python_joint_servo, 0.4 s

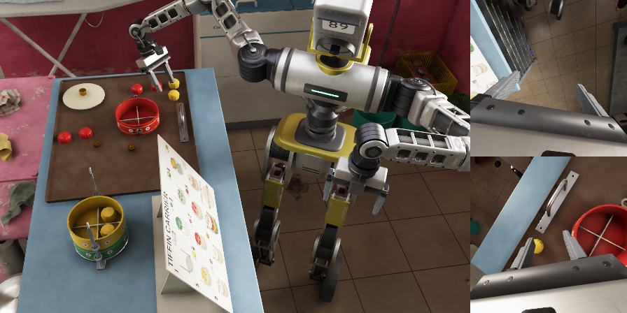R joints 72 140 -113 79 -50 84 -148, -58 -576 102, 15 46 -87, 95 -31 0, 56. L joints 107 41 -88 113 -73 97 -107, 379 137 265, 0 0 -100, 0 100 0, 110. Torso joints 467. Base. Camera 1170 89 1189, -65 -21 -73, -33 94 3
right.servo_j([1.261, 2.447, -1.968, 1.381, -0.869, 1.472, -2.578])
right.gripper.move(0.056)
left.servo_j([1.866, 0.721, -1.528, 1.965, -1.273, 1.701, -1.871])
left.gripper.move(0.110)
torso.move(0.467)
base.move(0.000, 0.000, 0.000)

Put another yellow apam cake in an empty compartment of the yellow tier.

base.move(0.000, 0.000, -0.039)
